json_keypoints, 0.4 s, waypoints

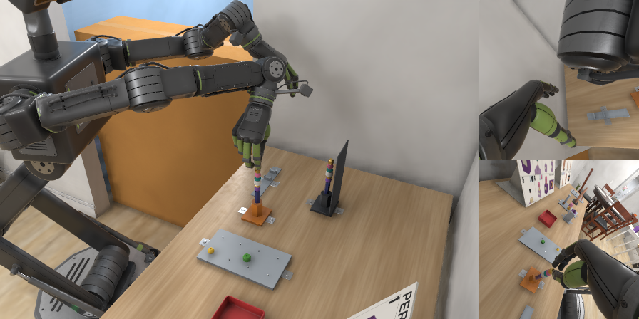R 581 -112 955, 1 -1 -100, -30 -96 1, 4, tips 15 39 124, 24 57 126, 6 59 125, -10 41 60, -21 40 55. L 597 108 1046, 0 0 -100, -100 0 0, 96, tips 15 12 123, 21 -106 124, 4 -106 125, -13 -107 122, -28 -104 102. Base. Camera 660 -936 1515, -12 82 -56, 99 14 -1
{"right": {"points": [579.5, -110.2, 1075.3, 584.3, -100.2, 955.3, 577.3, -122.8, 955.4], "thumb": [15.1, 39.3, 123.6], "index": [23.7, 57.2, 125.5], "middle": [6.0, 58.8, 124.9], "ring": [-9.6, 41.2, 60.1], "little": [-21.5, 39.9, 54.6]}, "left": {"points": [597.3, 108.4, 1165.7, 539.0, 108.4, 1045.9, 655.0, 108.5, 1045.6], "thumb": [15.1, 12.0, 123.1], "index": [21.1, -105.7, 124.2], "middle": [4.0, -106.2, 125.3], "ring": [-12.5, -106.9, 121.5], "little": [-28.1, -104.4, 102.2]}, "base": [0.0, 0.0, 0.000]}

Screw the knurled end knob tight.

{"right": {"points": [580.1, -110.8, 1074.2, 583.6, -102.3, 954.1, 579.0, -121.8, 954.3], "thumb": [15.2, 40.8, 123.0], "index": [23.2, 54.6, 124.7], "middle": [6.0, 55.8, 124.5], "ring": [-9.6, 39.9, 64.4], "little": [-21.4, 39.2, 58.7]}, "left": {"points": [597.2, 108.4, 1165.8, 539.0, 108.3, 1045.9, 655.0, 108.4, 1045.6]}, "base": [0.2, 0.0, 0.000]}
